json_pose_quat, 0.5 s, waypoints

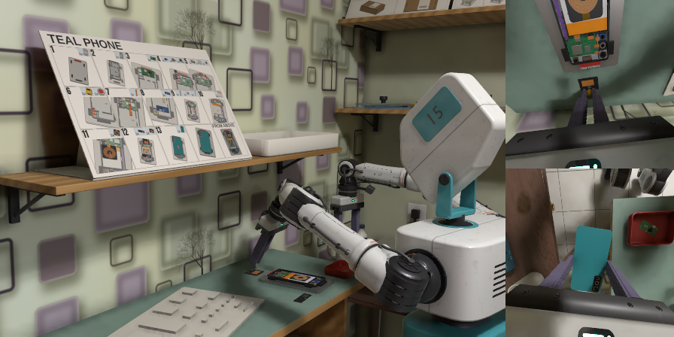R 611 -271 55, 0 0 -100, -3 100 0, 78. L 684 81 44, 43 14 -89, -31 95 0, 12. Base. Camera -555 1161 541, 75 -65 -13, -65 -76 1
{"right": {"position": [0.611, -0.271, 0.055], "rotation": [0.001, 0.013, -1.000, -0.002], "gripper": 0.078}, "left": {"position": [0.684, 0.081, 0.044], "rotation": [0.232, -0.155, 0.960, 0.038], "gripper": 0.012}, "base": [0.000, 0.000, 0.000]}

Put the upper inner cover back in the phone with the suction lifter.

{"right": {"gripper": 0.069}, "left": {"position": [0.684, 0.081, 0.029], "rotation": [0.237, -0.159, 0.957, 0.038], "gripper": 0.000}, "base": [-0.001, 0.000, 0.000]}
